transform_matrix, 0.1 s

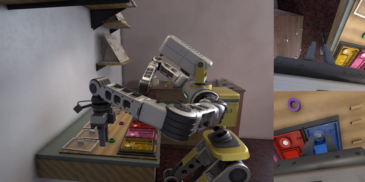R 373 -162 54, 19 -8 -98, -8 -99 7, 31. L 469 323 142, 0 0 -100, -7 -100 0, 22. Base. Camera 296 911 479, 8 -97 -24, -100 -8 -2
right matrix: 0.978 -0.082 0.193 0.373 -0.067 -0.994 -0.084 -0.162 0.199 0.069 -0.978 0.054; gripper: 0.031
left matrix: 0.997 -0.073 0.002 0.469 -0.073 -0.997 -0.002 0.323 0.002 0.001 -1.000 0.142; gripper: 0.022
base: 0.000 0.000 0.000

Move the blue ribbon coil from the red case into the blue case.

right matrix: 0.979 -0.073 0.190 0.371 -0.057 -0.994 -0.090 -0.162 0.195 0.078 -0.978 0.046
left matrix: 0.997 -0.073 0.002 0.469 -0.073 -0.997 -0.002 0.323 0.002 0.002 -1.000 0.142
